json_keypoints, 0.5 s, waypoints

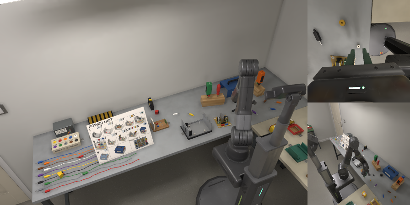R 309 -197 62, 0 0 -100, -100 -5 0, 23. Base. Camera -722 775 1470, 71 -20 -67, -34 -94 -8
{"arm": {"points": [309.8, -197.4, 182.3, 331.1, -195.8, 62.2, 287.7, -198.0, 62.4]}, "base": [0.0, 0.0, 0.000]}

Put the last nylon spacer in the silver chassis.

{"arm": {"points": [310.5, -197.8, 138.7, 331.9, -196.3, 18.6, 288.4, -198.5, 18.7]}, "base": [0.0, 0.1, 0.000]}
